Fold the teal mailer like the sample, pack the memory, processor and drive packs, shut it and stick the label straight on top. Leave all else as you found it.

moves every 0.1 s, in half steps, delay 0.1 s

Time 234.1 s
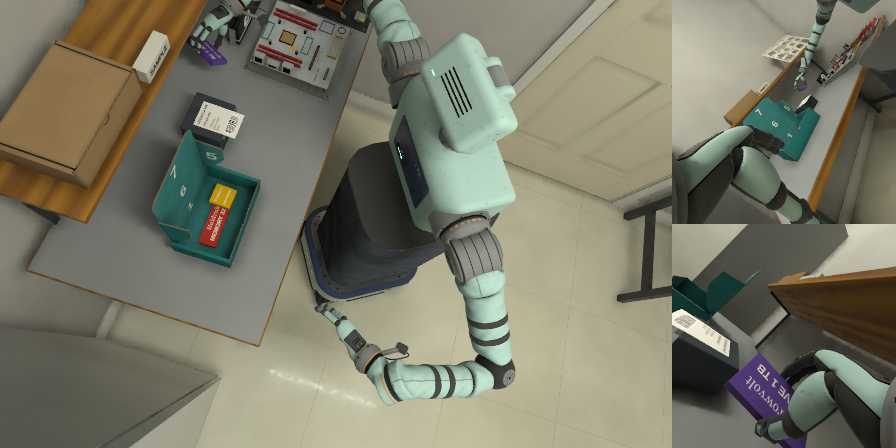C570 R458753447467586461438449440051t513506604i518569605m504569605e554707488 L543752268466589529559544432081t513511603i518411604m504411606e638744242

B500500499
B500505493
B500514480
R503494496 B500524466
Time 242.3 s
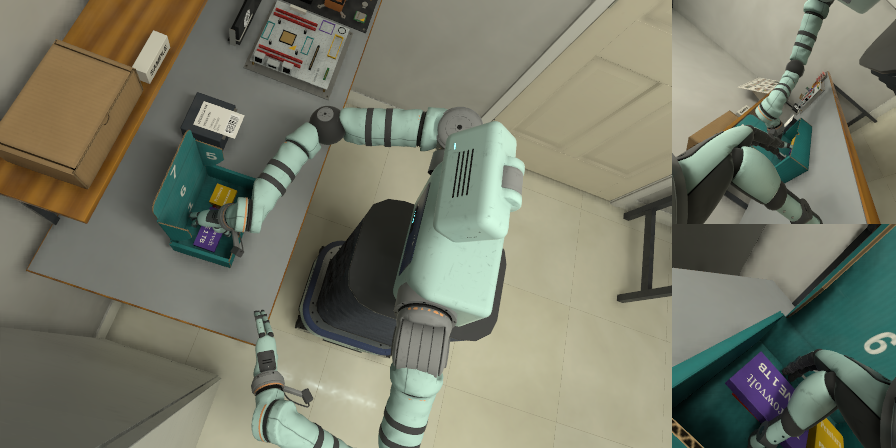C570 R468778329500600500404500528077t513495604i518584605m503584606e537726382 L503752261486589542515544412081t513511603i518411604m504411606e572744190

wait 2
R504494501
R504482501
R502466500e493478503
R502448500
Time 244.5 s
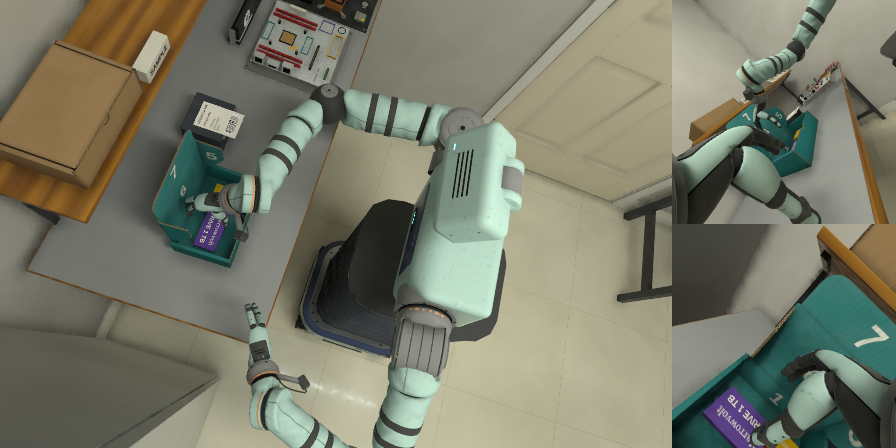C570 R468745328491599488404494526062t513502605i518576606m503577606e535712391 L497753268488591539532541414079t513505605i518415606m504413606e564743190

R504408499476498518500t500511500i500490500m500488500 L464504548497468483500t500503499i500498499m500500499e445494511
R504410499476496520500t500512500i500490500m500488500 L464502548499468484500e441498519
R499410504476496520500t500511500i500490500m500489500 L461502549497468483500e434498523
R494412511476496518500t500503500i500495500m500494500 L461504549497470483500
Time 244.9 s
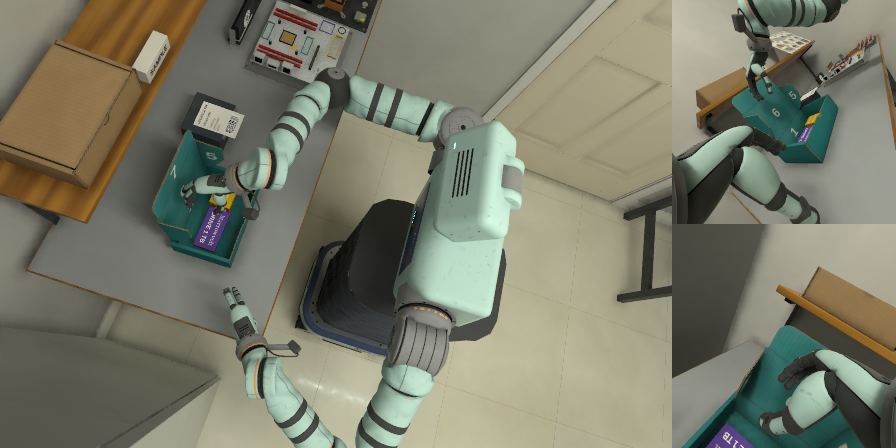C570 R468728327479594472404486526039t513514605i518566606m503565606e537709396 L490755278492593535554534423079t513506604i518417606m504414605e555741192

R477422524474496519500t500503500i500495500m500497500 L463504550497470483500t500501500
R460436535476496520500t500503499i500495499m500498499 L463504550497468485500
R442464543478496516500t501514497i500489497m500494498 L461502549497468485500
R436486542483498513500t500501500i500498500m500499500e505514507 L461502549497468483500
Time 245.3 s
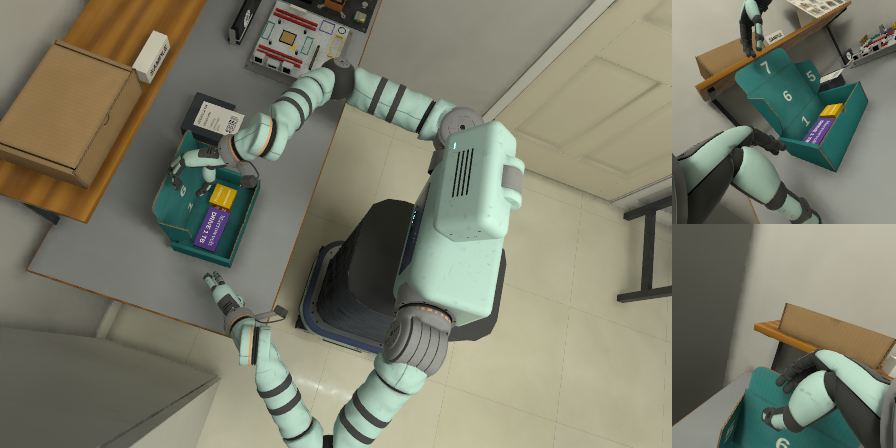C570 R461712332468583455406478526028t513519604i518559605m503560605e539708401 L481757288496595531574524437081t513508604i518417606m504413605e540742199

R460498527490500508500i500503501 L463504550499468484500
R488500510m500503501 L464504548499470484500e446514567
L464502548497470483500e447510569
L464502548497470485500e449504571
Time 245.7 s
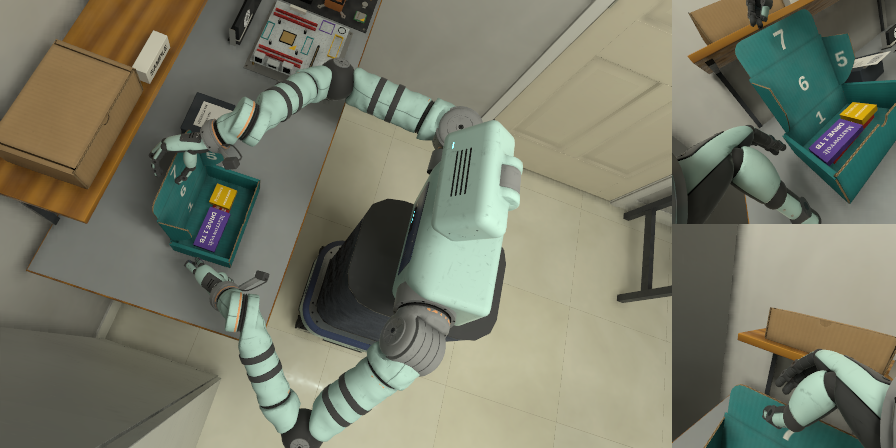C570 R453711337465579449407476527027t513519604i518559606m503559605e540710402 L472758299502595530589512456081t513508604i518417606m504413605e527744212

L464504548497470485500
L467504544497472485500
L480500527498482491500
L496498509
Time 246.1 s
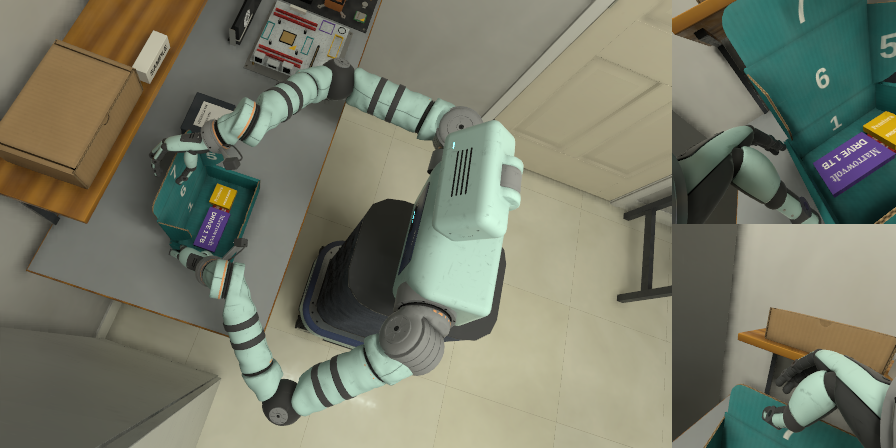C570 R453712337465579449407476527028t513519605i518560606m503560605e540710402 L464760308507596529597500476081t513508604i518417606m504413605e517744227

L504496501
hold
hold
hold
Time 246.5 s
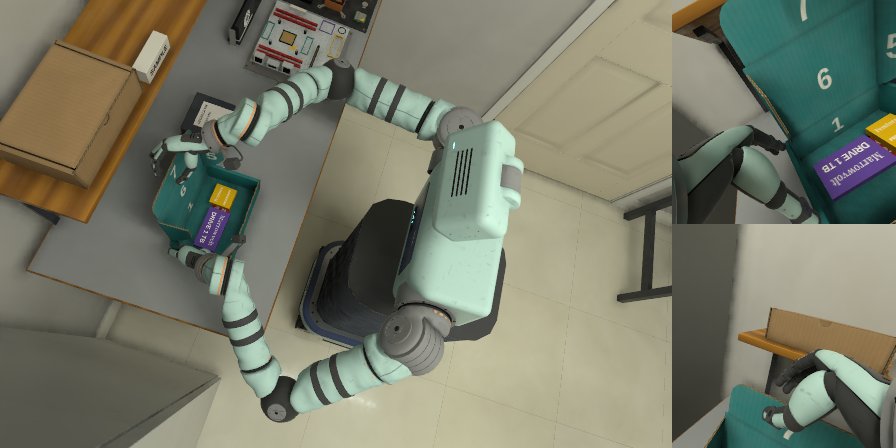C570 R453711337465579449407475527028t513519605i518560606m503560605e540710403 L464760308507596529597500477081t513508604i518417606m504413605e516744228

L502496502
L503496505
hold
hold
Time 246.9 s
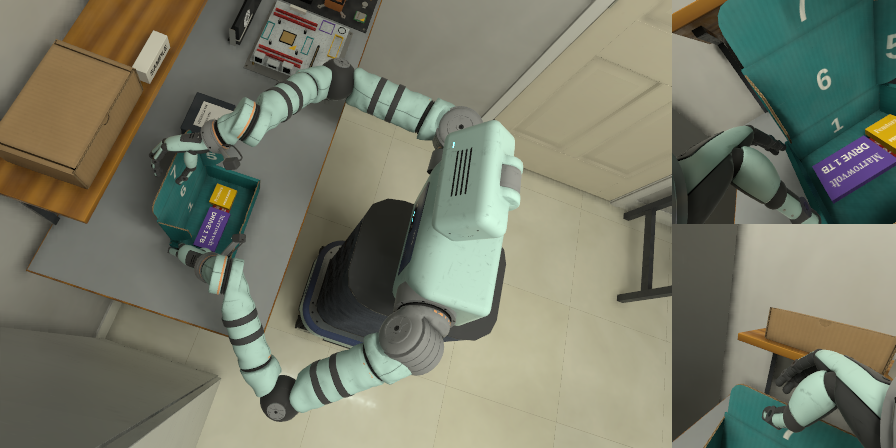C570 R453712337465579449407476527028t513519605i518560606m503560605e540710402 L464760309507596529597500477081t513508604i518417606m504413605e516744228

hold
R496514491502500502500t500506500i500494500m500495500 L502508500
R489530482 L502518500
R488530481500502502500i500493500m500495500 L502518500
R491522484t500505500i500493500m500495500 L502514500500502500500
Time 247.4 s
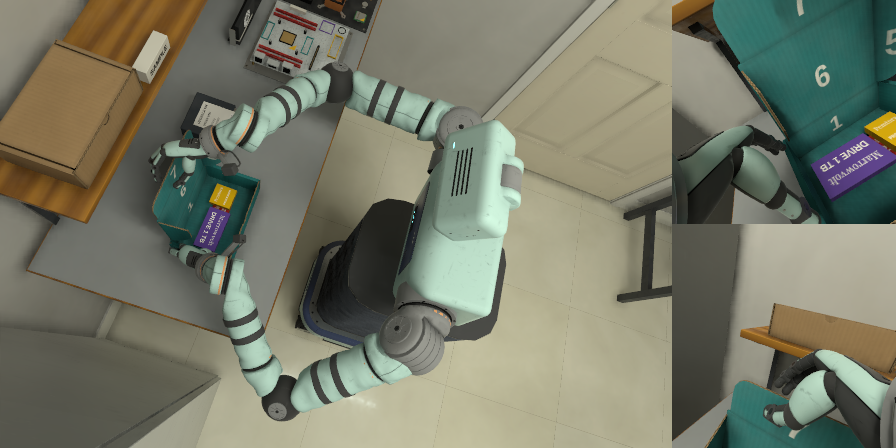C570 R451715335464579450407475527021t513523605i518556606m503557605e539712400 L464762309507596529597500477081t513508604i518417606m504413605e516745229

R498510491t500504500i500493500m500495500 L502512500
R502500498t500504500i500493500m500495500 L502510500500500500500
Rt500505500i500493500m500494500 L504510503
Rt500505500i500494499m500494500 L504514503i500496499
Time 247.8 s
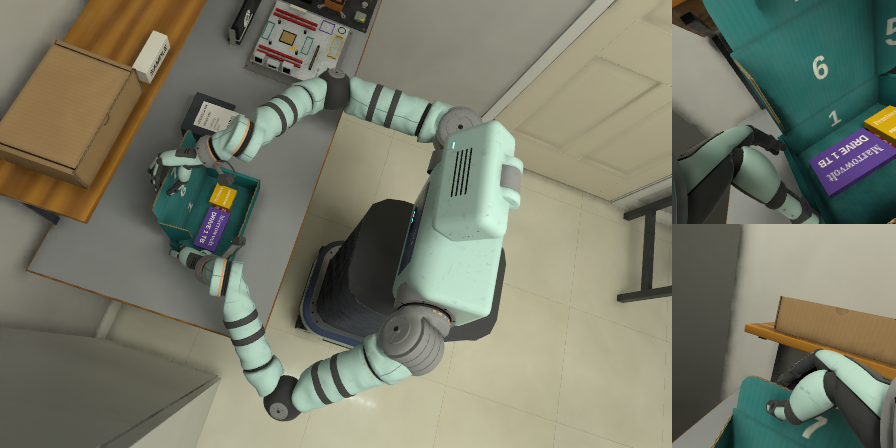C570 R450718332463578450407474528009t513528605i518548606m503551605e538714398 L464765309507595529597500477081t513508604i518417606m504413605e517747228

Rt500505500m500494500
R500500500502500502500t500501500 Li499496498
R506500499505500515500t501514495i499489496m500497498 Lt499499500
R511500498509500528500t503526487i498480491m501493495
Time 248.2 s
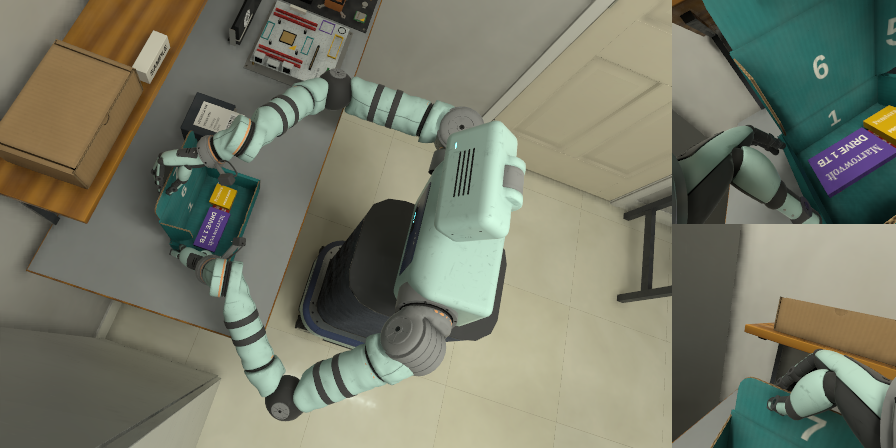C570 R450718332461578451408471527001t513531605i518544606m503544606e539715399 L464765309508595529597499476081t513509604i518415606m504413605e517747229

R513500498508500530500t504534479i497474485m501491493
R511500498509498528500t504533480 Li499496498
R511500498509498528500i497473484m500491495 Lt499498501
R511502498509500528500 Lt498498501i498495498
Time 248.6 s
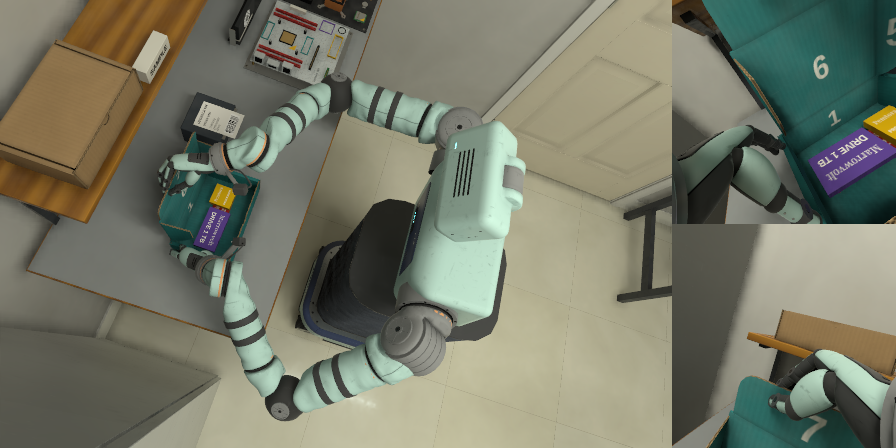C570 R452719332447572455415453525000t514533604i517543606m505542603e541721401 L464765309508595529597499476081t513509604i518415606m504413605e517747229

R511502498509500528500 Lt498497501
R509502498508500530500e514532503 Li498495497
R504504499508500532500e515534499 Li499495497
R502508500509500535500 Li499495497
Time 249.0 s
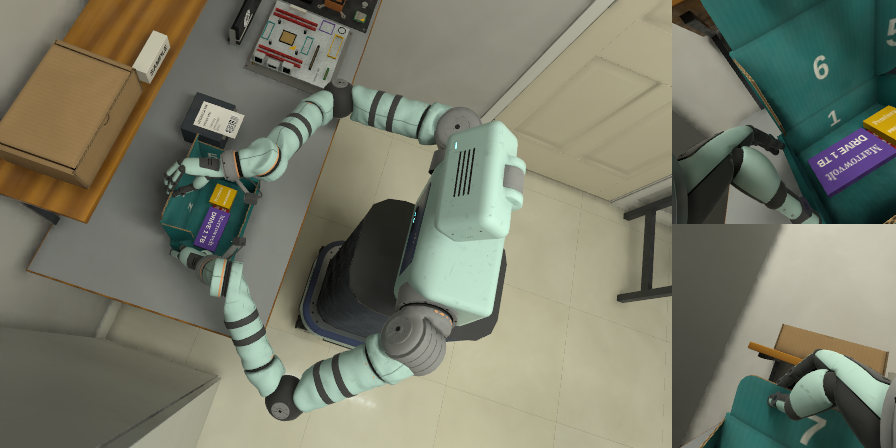C570 R454719332433562459427434521000t515533604i518544606m507541603e544728402 L464765309508595529597499476081t513508604i518414605m504413605e517747229

R504514501511500537500 Li499495497
R504520499511502537500 Li499494497
R504528499509502537500e524556482 Li499494496
R504536501509500537500 Li499493496
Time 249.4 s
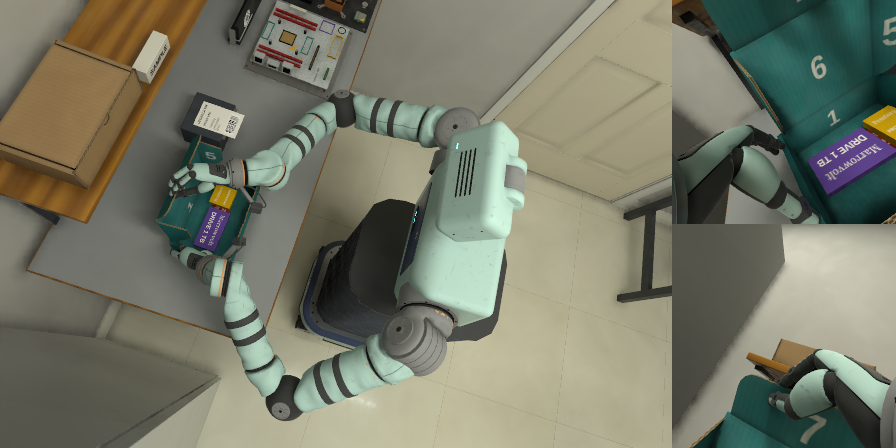C570 R455721331417542463450415515000t516534604i518544606m507542604e549741399 L464765309508595529597499476081t513508604i518414605m504413605e517747229

R502544500510500533500
R502550500510500531500
R502550500509500526500t502531482m497489494 Li501504503
R504544501506500522500 Li501506504
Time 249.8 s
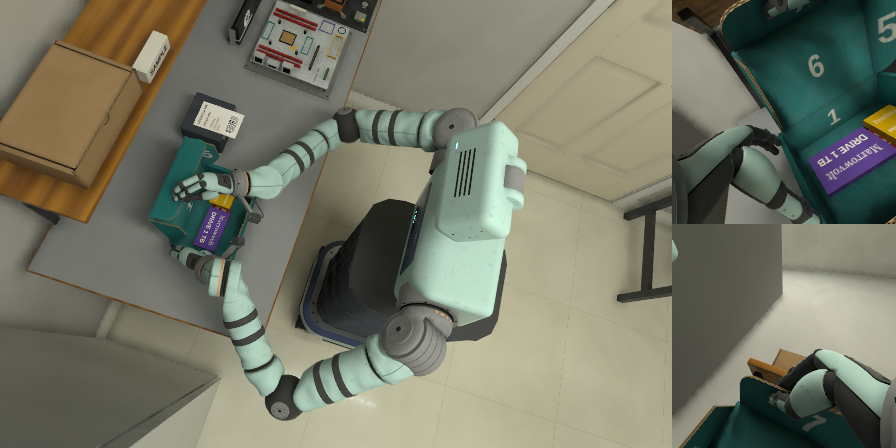C570 R456728331410525465470405508000t514534603i518543606m507544604e554750395 L464766309509595529597498476081t514509604i517407601m504413605e517746229

R504536501505500515500t504532481i496475486 Lt497496501
R504528501504500509500 Li501506502
R502520502 Lt498496501i500504502m500501501
Ri496476486m499485492 Lt499490503i500508503m500503501
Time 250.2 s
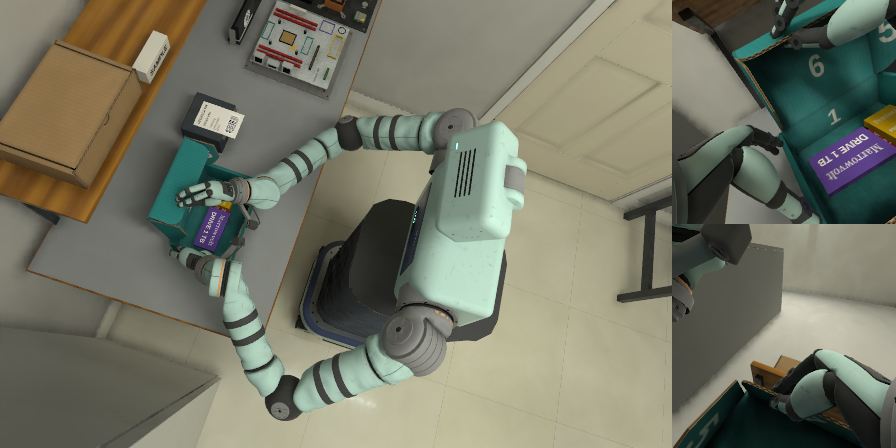C570 R457734330407513467485401504000t511533604i518542605m506546605e556753393 L464766309508595529597498477081t513509604i517410604m504413605e517746229

Lt500485503i500511503m500505501
Lt500483503i500512503m500505500
R497510505t507526487i497482491m501487494 Lt500487502i500509502m500503500
R503504505t502509497i499494498m501495498 Lt499492502i500506502m500499500
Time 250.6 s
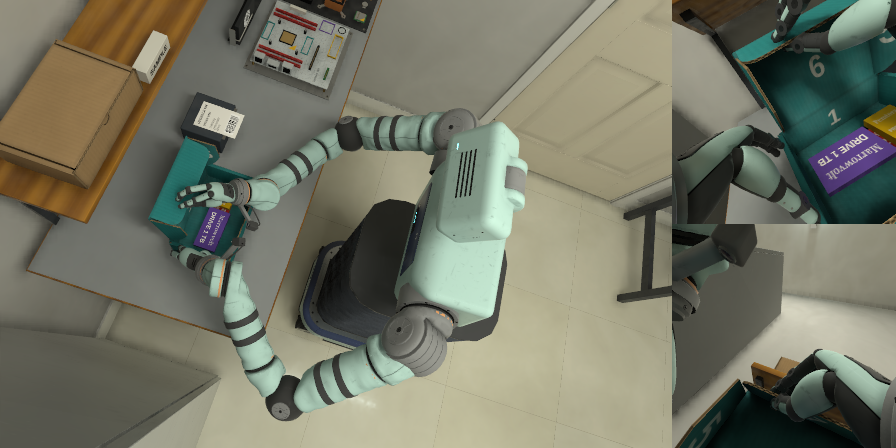C570 R457735330407512466486401504000t510533604i518542605m502548606e556753393 L464765309508595529597499477078t514505604i517413605m504417606e517747229

R508498502498500489500t500499500i500501500m501500500 Lt499495501i500504501
R512488500495502483500i500501500m501501500 Lt499497501i500502501m500497500
R516476499493502476500t500499500i500501500m501502500e511508506 Lt499497501
R515466499490500471500t500498500i500504501m500503500e500496510 Lt499497501i501499500
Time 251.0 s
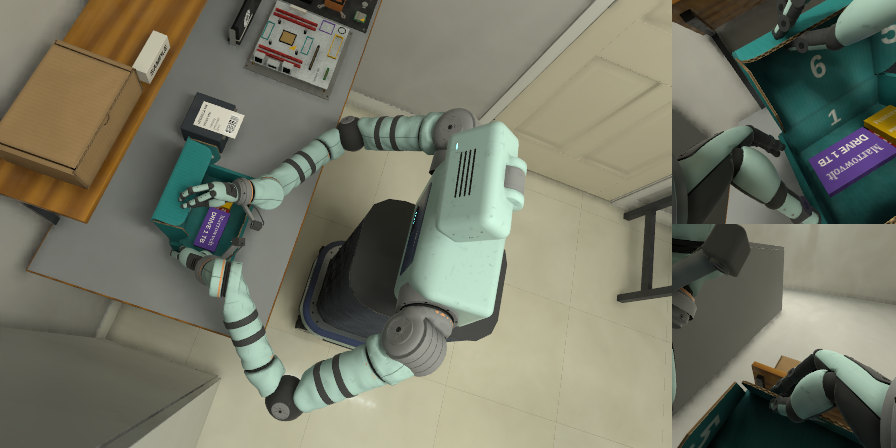C570 R459734330407517466480402505002t510531604i518543606m503548606e558755393 L464765309508595529597499477078t513507604i517416606m504417606e517746229

R513464498488500467500t500495500i500508500m500506500 Lt500497501m500499500
R509468498489500465500t501488500i500518499m500510500 Lt500498501m500499500
R506470501490500467500t502485500i500524495m500514499
R513472507493500474500t502483500i499523497m500516500 Lt499496501i500501500
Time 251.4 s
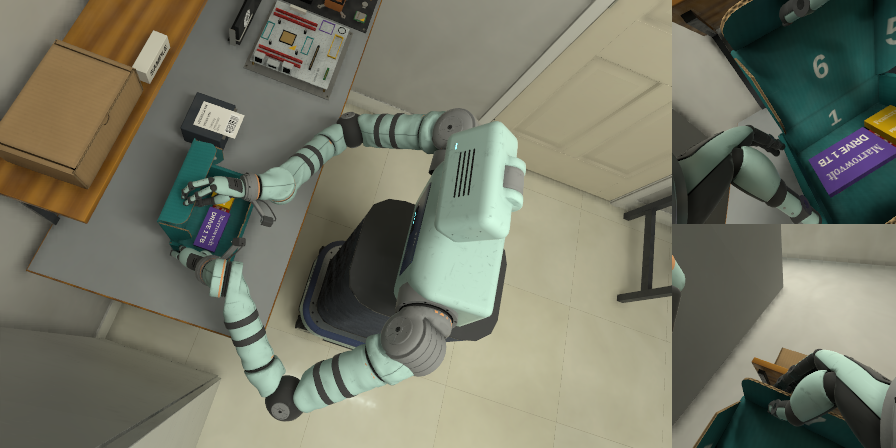C570 R462727329415538464455412514019t511523604i518554606m504557606e555750397 L464765309507595529597499477081t513508604i517415606m504415606e518747229

R522474513496500481500t501487500i500514500m500513500 Lt499495502
R520472514496500479500i500505502m500507500 Lt499496501
R512468511495502474500e481464514
R499472506496504471500 Lt500498501i501501501
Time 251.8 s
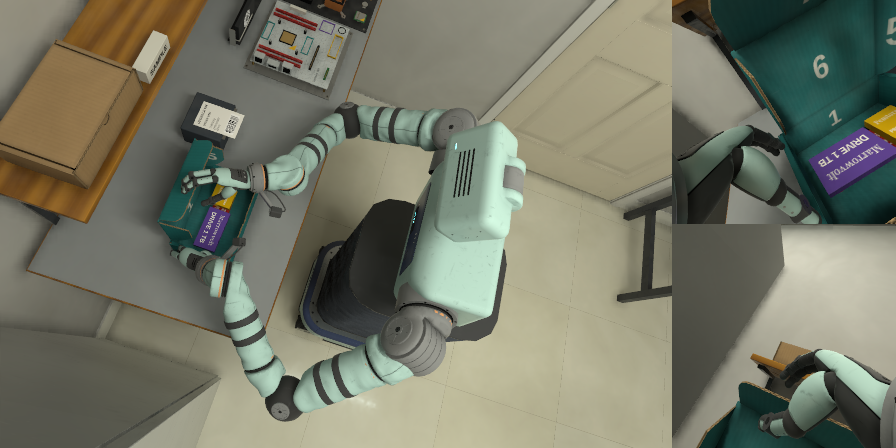C570 R466722331421549463442420516049t512509604i518572604m504571606e554747400 L464765309507595529597500477081t513508604i517414605m504415606e518747228

R485476501496504469500
R482480498499504467500 Li501500500
R482482500499506467500
R485486501499506467500 Lt499496501i500501500
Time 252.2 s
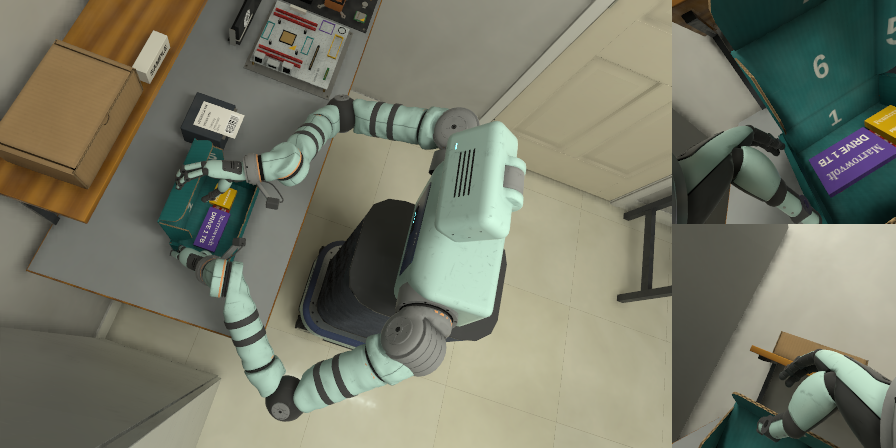C570 R464717331434566464426436520051t512508604i518571605m504571605e547738398 L464765309507595529597500477081t513508604i517415605m504415606e518747228

R485490503499506467500e473458480
R481492504498504469500 Lt499497501
R472494507498504469500
R453496511499506467500 Li501500501
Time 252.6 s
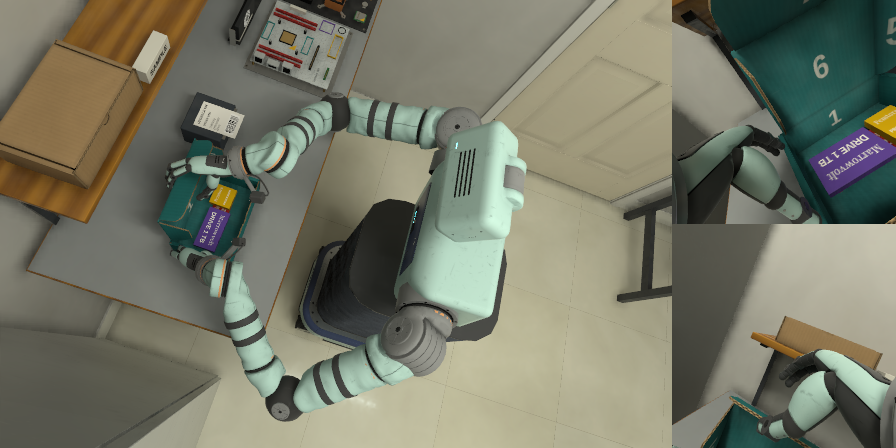C570 R460715331453581465412459524051t512508604i518571605m504571605e539726391 L464765309507595529597500477081t513508604i517414605m504415606e518747229

R440498514498506469500 Lt500498501
R461498510499504484500
R489498506 Lt499496501i500501500
Lt499492502i500503501m500501500
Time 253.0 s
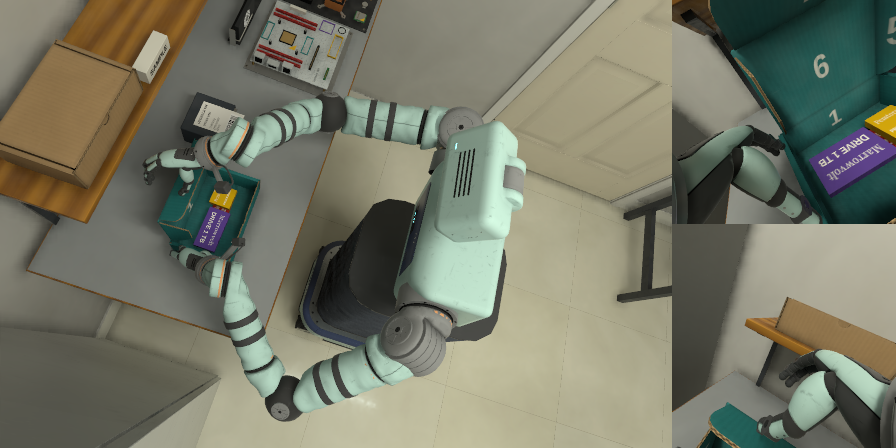C570 R451716333467588466407476527051t512508604i518571605m504571605e536719386 L463766309507595529597500477081t514509604i518415606m504415606e518747229

R501498504500500500500 Lt499489503i500505501m500502500
hold
Lt500491502i500504501
Lt500494502i500503501m499500500
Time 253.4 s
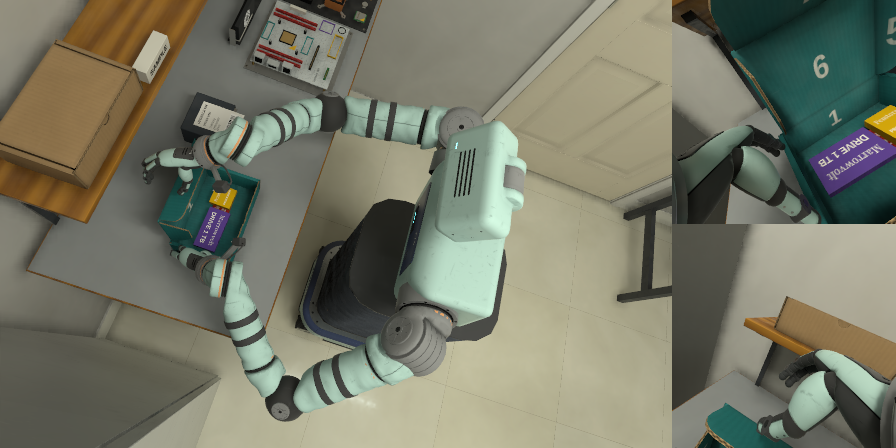C570 R451716333467588466407476527051t512508604i518571605m504571605e535718386 L464765309507595529597500477079t513507604i517415605m504416606e518747228

Lt499496501i500502501m500499500
Lt499497501m500498500
R499500504 Lt499497501i501501500
Lt500498501i501500500
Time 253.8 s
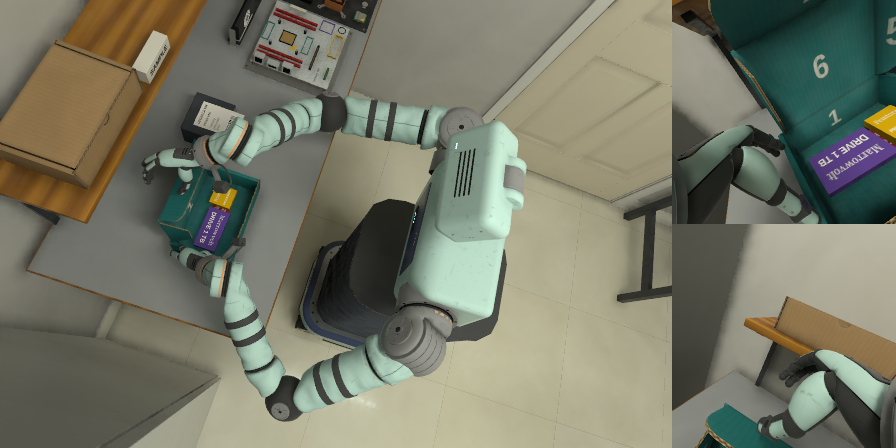C570 R451716333467588466407476527051t512508604i518571605m504571605e536719386 L464765309508595529597499477080t513508604i517415606m504416606e518747228

Lt500496501i501501500
Lt499492502i500503501m500501500
Lt499491502m500502500
R504504501 Lt499492502m500501500
R506514501 Lt499493502i500502501
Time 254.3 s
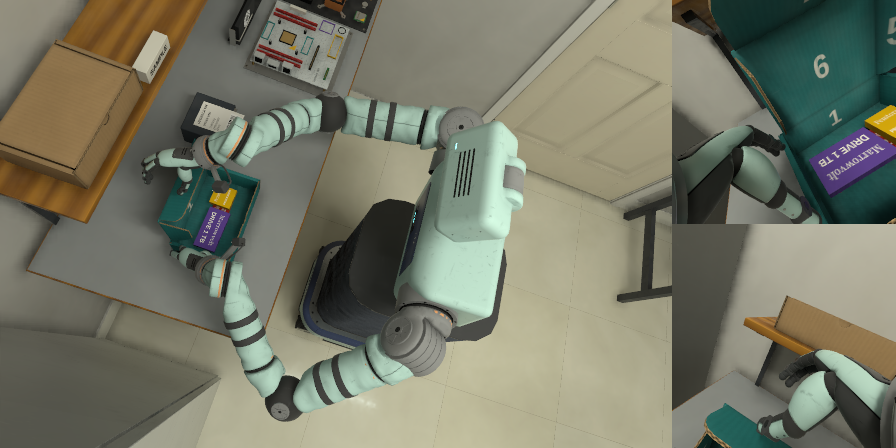C570 R450716333467588466407476527051t512508604i518571605m504571605e536719386 L464765309507595529597500477080t513508604i517416606m504415606e518747228

R508522500 Lt500495501i501501500m500499500
R508524500 Lt500496501
R510520500 Lt499497501i501500500
R515518499 Lt499494502i500501501
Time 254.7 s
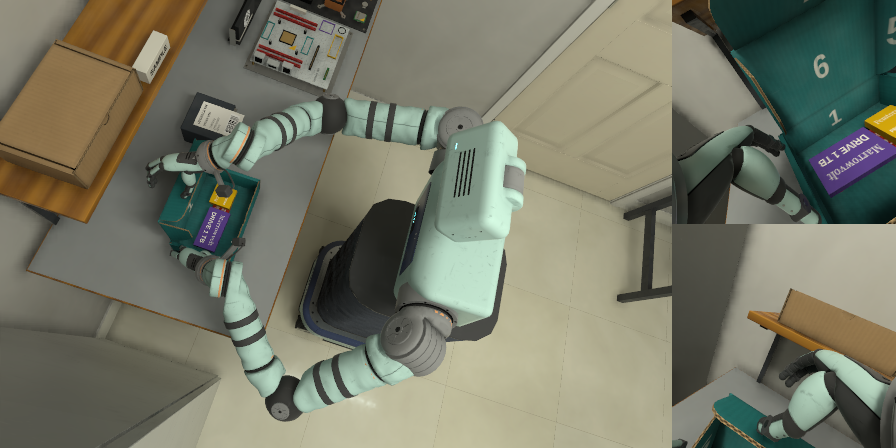C570 R452720333467588466407476527051t512508604i518571605m504571605e537722387 L464765309507595529597500477080t513508604i517416606m504415606e518747228

R516518499 Lt499493502m500501500
R519518498
R528522493 Lt500495502m500500499
R543526488 Lt500496501i501502501m500499500
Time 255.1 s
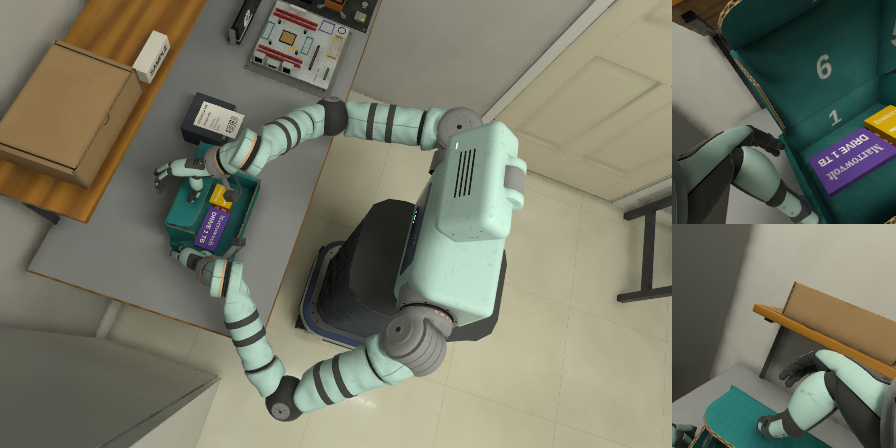C570 R455724332467588466407476528050t513508604i518571605m504571605e538726388 L464765309507595529597499477080t513507604i517415605m504416606e518747229

R550532486t500499500 Lt500497501i501501501
R549534488e518536512 Lt499498500i501500500
R548536487e520534512 Lm500499500
R546540487 Lt499497501
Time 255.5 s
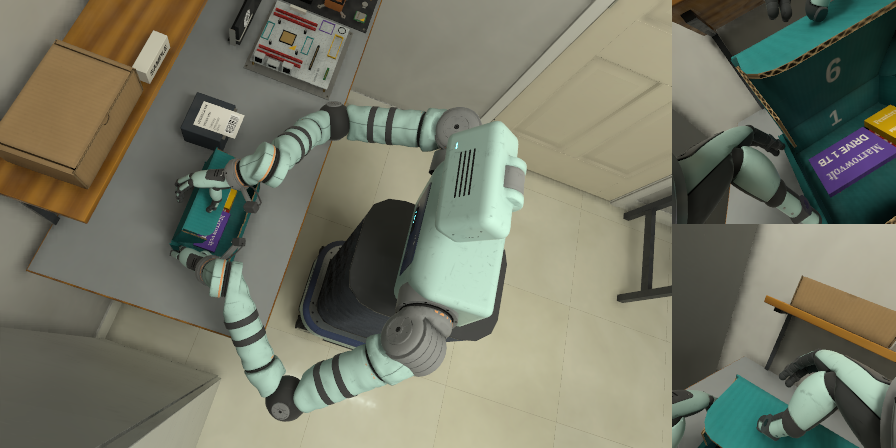C570 R465731329467588466407475528049t513509604i518571605m504571605e542734390 L464765309508595529597499477081t513508604i517415606m504415606e518747229

R543544488t499498500
R539548490 Lt500497501
R528538493t498498500
R515518499t498500500i500499500m499498500
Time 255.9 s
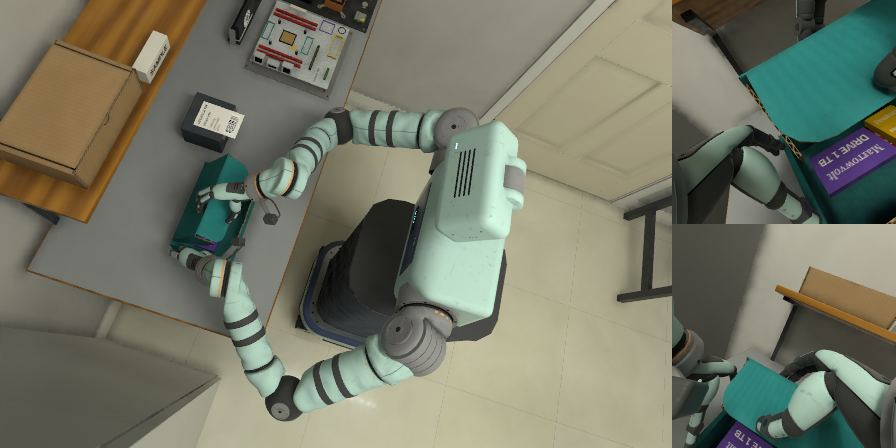C570 R475741326467588466407476528052t514507604i518571605m504573605e547743391 L464765309508595529597499477081t513508604i517415606m504414605e518747229

R504506501t499502500i500498500m499499500 Lt499498501
Rt500510500i500494500m500497500
Rt500518499i499490500m500495500
R504512501500500502500t501520498i499489499m500494499 Lt499494501i500502500m500501500
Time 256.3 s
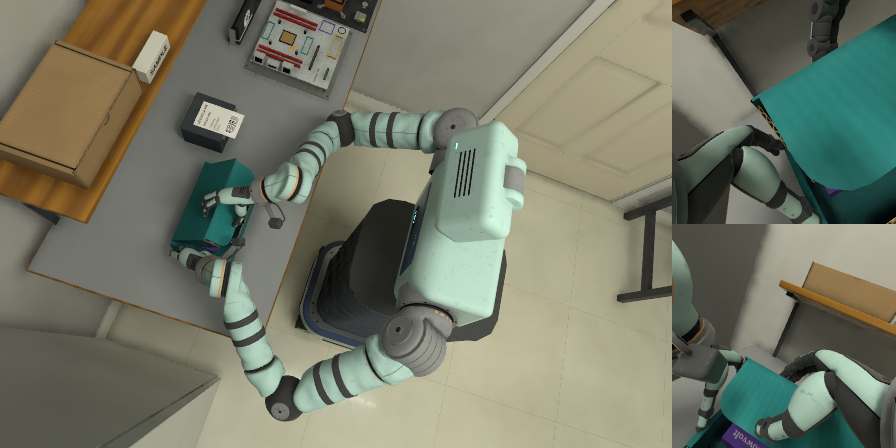C570 R477743326467588466407476527052t513506604i518570605m503572605e548744391 L464766309507595529597499477081t513509604i517415606m504414605e518747229

R510536500502500509500t500509499i500495499m500497499 Lt500490502i500504501m500503500
R508542500504500511500t499505499i500495499m500495499 Lt500488503i500505501
R497532504503500507500i500497500m500496500 Lt500490503
R491524506501500504500t499504500i500498501 Lt500493502i501503501
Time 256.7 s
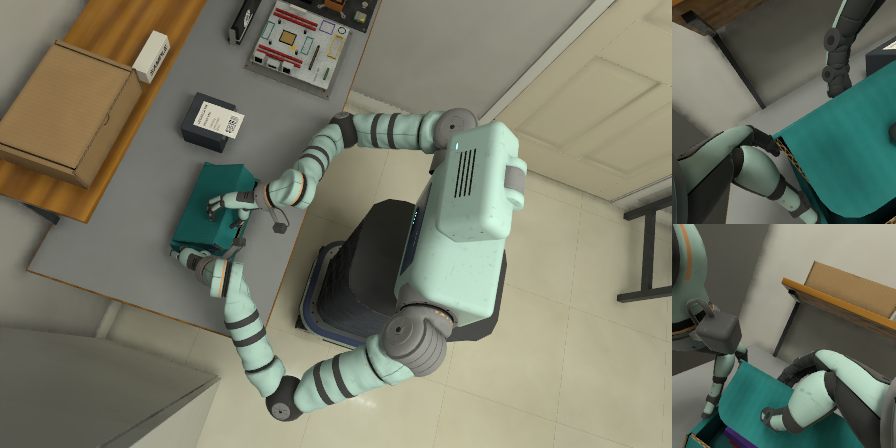C570 R478749325462587468408470527036t514516604i518562604m504567604e552749392 L464765309507595529597500477077t513506604i517416606m504417605e518747229

R491524506501500504500t499503500i500501501m500499501 Lt500495501i501501500m500499500
R493522505501500506500t499503500 Lt500497501i501500500
R495522503502500511500t499502500m500500501e506504509 Lt500497501m500498500
R499520504505500513500i500501500 Lt500498501i500499500
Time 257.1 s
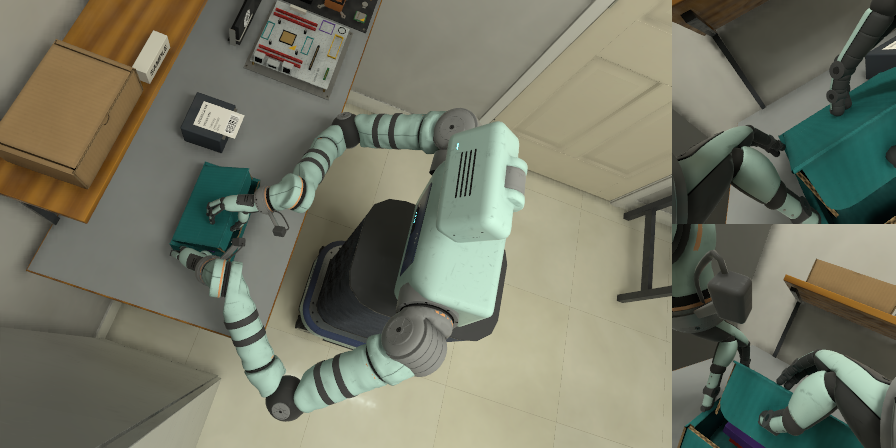C570 R477753326459586468409467526039t514513605i518562605m504566605e553750393 L464765309508595529597499477079t513507604i517416606m504416605e517746229

R504520503505500515500t499504500
R506518499505500517500t499504500i500501500 Lt499498501m500499500
R508516500506500522500 Lt499499500i501500500
R513512498507502518500 Li501500500
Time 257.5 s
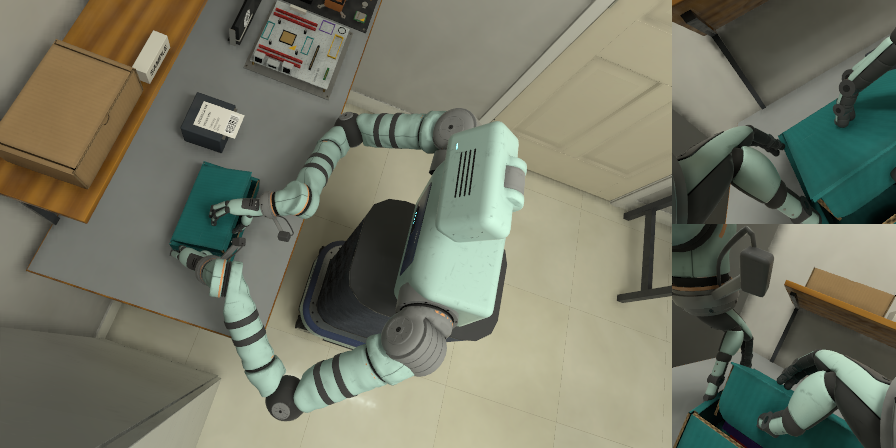C570 R478757325450581471414456525041t514511605i518563605m504566606e556752395 L464765309508595529597499477080t513508604i517415605m504415605e517747229

R520510500t499503500 Lt499498501
R522508500503502495500i500501500 Lt500493502i501503501m500501500
R518506500502504480500 Lt500490502i500505501m500502500
R517504495500506469500e491502474 Lt500491502i500504501
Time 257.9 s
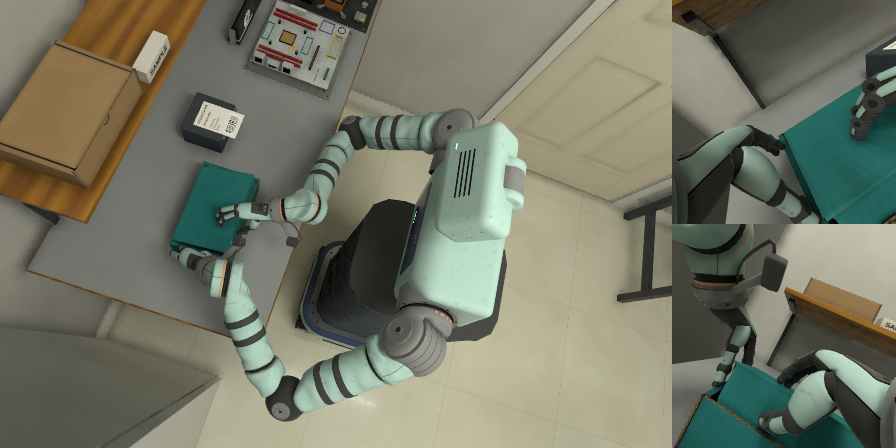C570 R482760325445580474417450524041t513513605i518564605m504569606e560756395 L464766309507595529597500477081t513508604i517415606m504415606e518747229

R515506495501506465500t500495500i500506500m499501499 Lt500493502i500503501m500501500
R509508496502504468500 Lt500495501i500502501m500499500
R504506499502502480500i500505500m499501499 Lt500496501i501501500
Lt500497501
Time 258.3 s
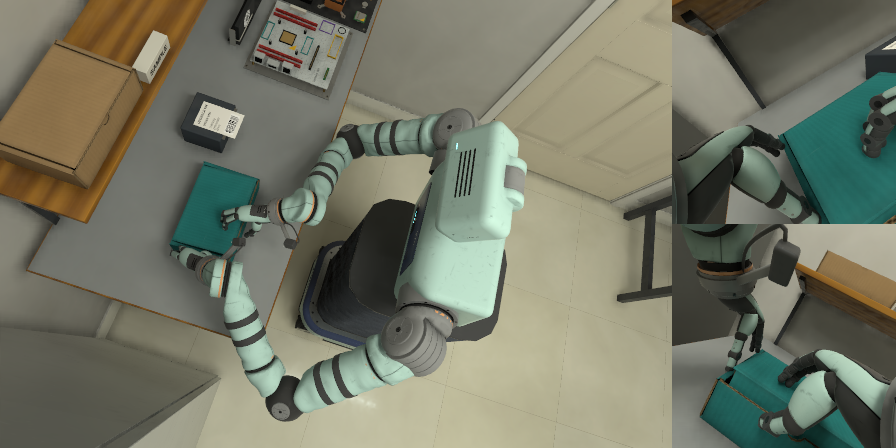C570 R486762324465591477408471527047t513511605i518568605m503572606e558757388 L464765309508595529597499477080t513507604i517415605m504416606e518747229

Ri500501500m500499499 Lt499498501m500499500
R502498502 L502498502500500500500
Rm500498500
hold
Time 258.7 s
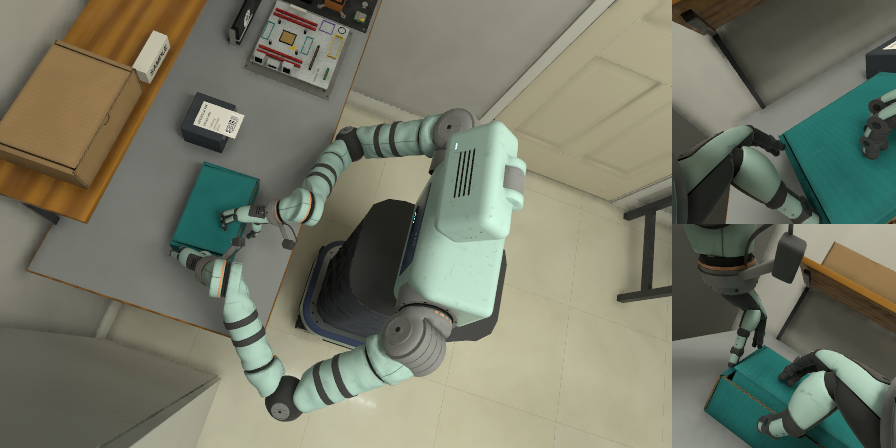C570 R486762324467592478407474527050t513509605i518570605m504572605e558757387 L463765309508595529597499477080t513508604i517416606m504415606e517746228

hold
Rm499498500
R504498501500500498500 L504502503i500497499
R506502501500500490500e489486504 L507508507498500500500m500499500
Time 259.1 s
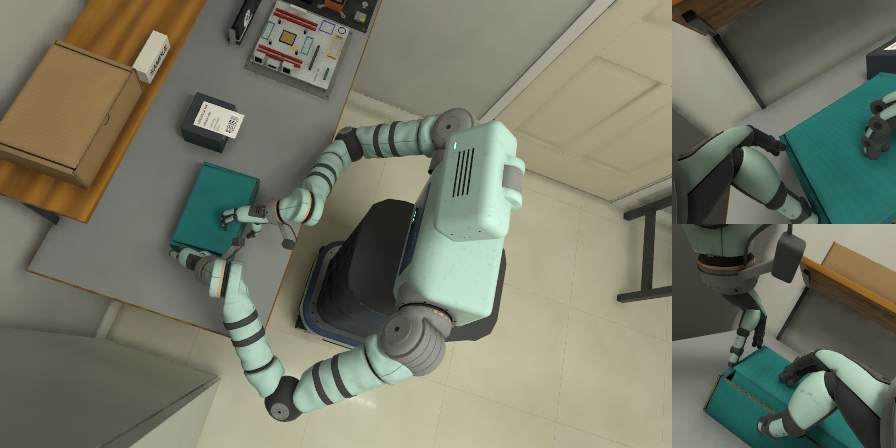C570 R486762324467592478407473527050t513508605i518570605m503571605e558757387 L463765309507595529597499477079t513507604i517417606m504415606e518746228

R508506502500502482500e481480504 L508512510496500501500
R506510501500502480500e484484499 L507514507t501500500
R502510500500500482500m501498501e484484499
R502508502498500487500e487484505 L503512505500500500500
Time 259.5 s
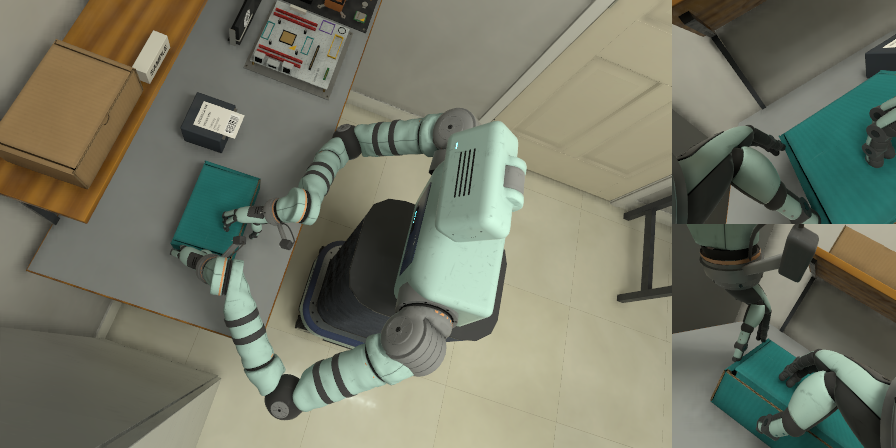C570 R487764324477595478405484528050t513508605i518570605m503571605e555754387 L464765309507596528597499477080t513508604i517416606m504414606e517746229

R502506502m501497501e492488509
R500504502498500498500e495494505
R500500502
Rm500498500
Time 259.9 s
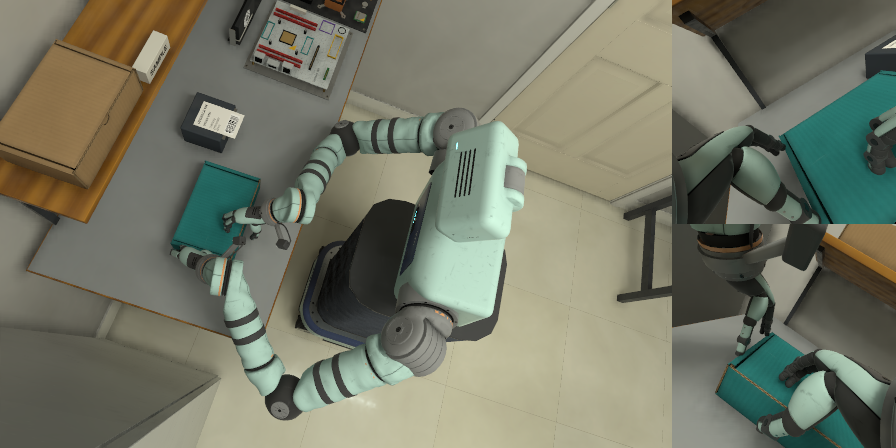C570 R487765324483596478405489528049t513508605i518570605m504570606e553751388 L464765309507596528597499477080t513508604i517416606m504414606e517746229

hold
R502492502t500503500i500496500m500495500 L505506505t500492502i500501500m500506500
R502472502t500504500i500495500m500494500 L505484505498502500500t500479503i500509502m500510500
R500454508502500502500t500504500m500494500 L503462505500506500500t501465501i500519502m500514499
R502454529507502507500t500504500i500495500m500495500 L497452504502520502500t502461497i500522501m500513499
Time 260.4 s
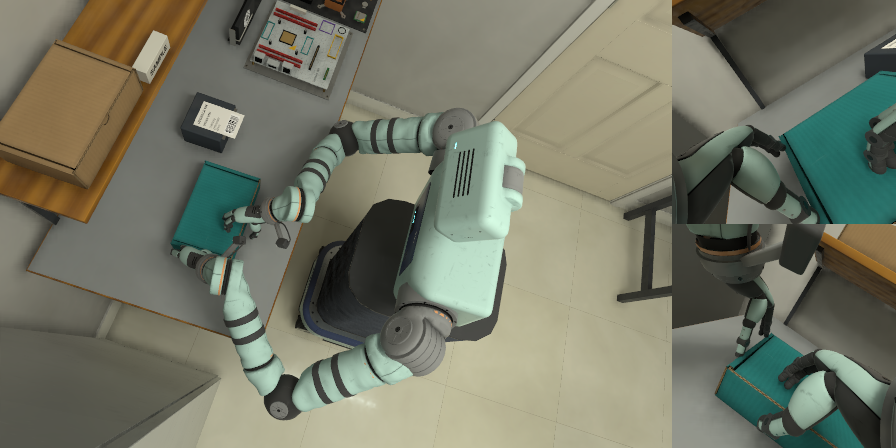C570 R487762324483596478405490528042t513511605i518567605m504565606e552750388 L464763310508596528597499476062t512496606i517423607m504421606e516745229

R505464554511504515500t500504500i500496500 L496456501501532504500t502471494i500518499m500510499
R504482570514504519500t500504500e517492557 L496468501501532504500t499506499i501480497m500501501
R503494547510502512500t500507499i500495499m500497499 L498484502500518502500t499514501i501479497m500504501
R501498515t500501500i500499500m500500499 Li501486497m500504501
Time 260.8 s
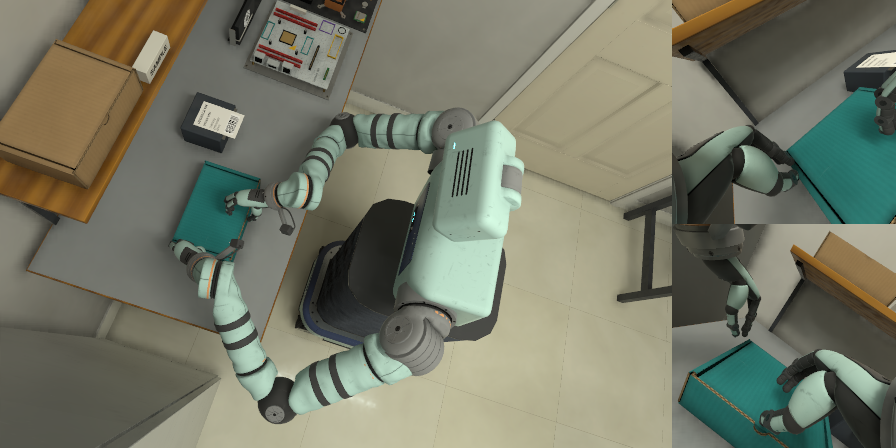C570 R487756335473595486407478529035t513515605i518563605m504562606e554749395 L463756310511596527591501458019t514467603i517441609m504431605e514741228

Rt500501500 Li500497497m500505500
L502498498i500504499m500506500
R504496501 Li500509500
R504496503 Li500511500
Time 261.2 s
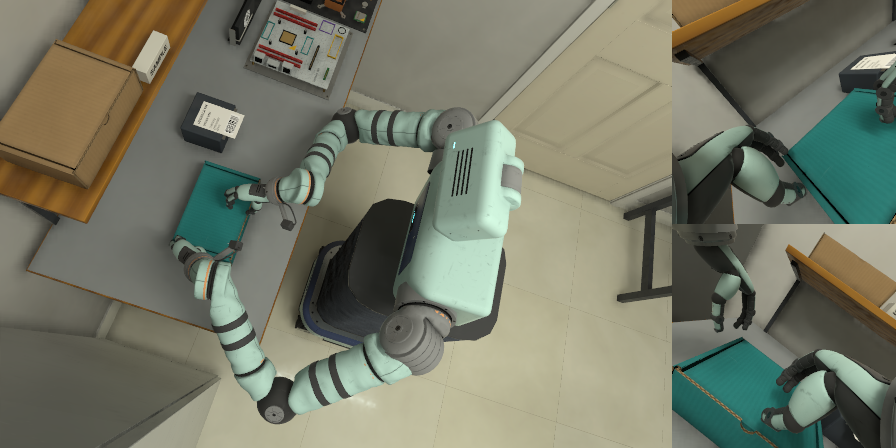C570 R486756336472595487407477529031t513517605i518561605m504561605e554749396 L462756310512596526590501456038t513482605i518426606m504436606e514741228

R501498515503500505500 L502492500500506502500i500510500
R502498531506502509500 L498488498502512502500t501486496i500505499m500505498
R503500558511504515500 L494486499502522502500t500500499i500503500m500500499
R501504584516506520500e537488569 L494482501502532502500t500503500m500499500
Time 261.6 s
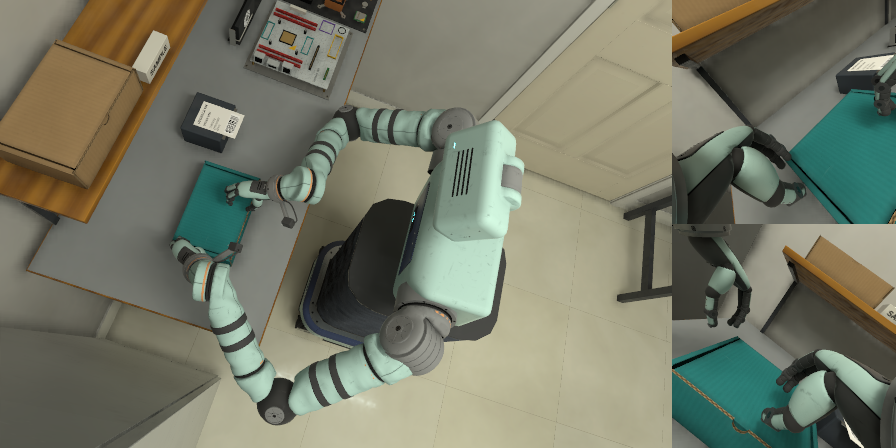C570 R486756340469594489408473529032t513517605i518561605m504561605e555749399 L462755309512596526588502452028t513479604i518438606m504440605e514740227

R502504598516506522500e545482581 L494480501501536504500i500501500
R504506599516504522500e551480580 L493480503501536504500
R502510598516504520500e553478572 L494482501501536504500
R500514598515504517500e554474564 L494480501501536504500
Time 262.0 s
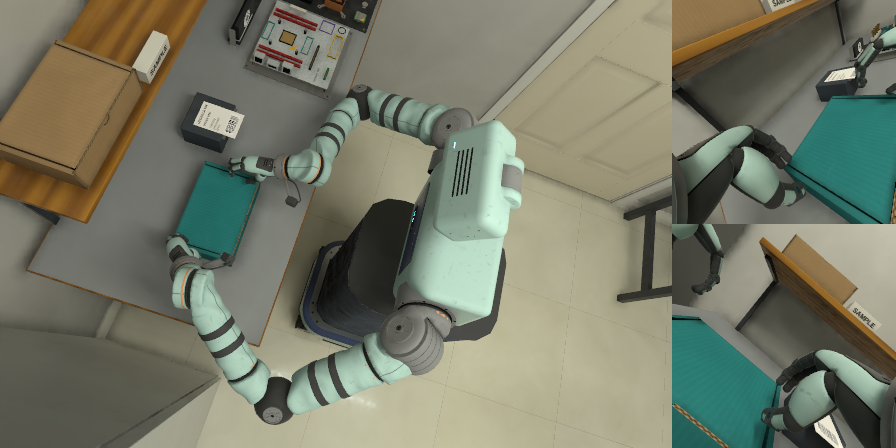C570 R486757360454589502415455527032t513517605i518561605m504561605e565746415 L460751309516596523572505431030t513482604i518439605m504439605e512738229

R501518596513504517500e556476556 L496486501499524504500
R499520596513504517500e554476548 L500492500500510502500
R499520596515504517500e551478541
R499518594515504517500e547482532
